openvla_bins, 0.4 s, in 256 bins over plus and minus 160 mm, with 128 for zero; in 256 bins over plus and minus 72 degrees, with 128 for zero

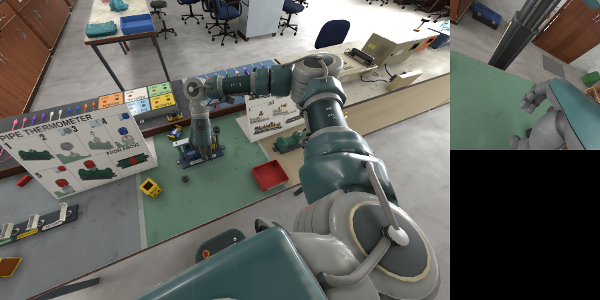R -67 1 584, 0 53 85, 3 85 -53, 43, tips 15 18 124, 23 76 125, 7 76 125, -10 40 66, -21 39 60. Base. Head -24 57. Camera 657, 0 -54 -84

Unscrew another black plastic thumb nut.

143 90 129 128 167 189 115 128 128 128 128 128 128 128 128 128 128 128 128 128 128 128 128 128 128 128 128
